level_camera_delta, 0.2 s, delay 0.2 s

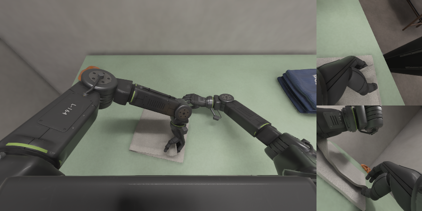R 139 578 363, -66 74 11, -73 -67 13, 25, tips 13 20 104, 18 57 105, 3 58 105, -11 58 103, -24 60 92. L 47 569 126, -63 53 -57, -70 -71 12, 26, tips 13 -20 104, 18 -59 105, 4 -59 105, -11 -56 102, -24 -58 92. Base. Head 0 57. Camera 1411, 0 84 54, 100 0 0

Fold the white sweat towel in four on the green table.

R499497500500500500504t500498500i500502500m501502500r501502500l501502499 L500496501500500500502t500502500i500500500m500498500r500497499l501496499 B500500500
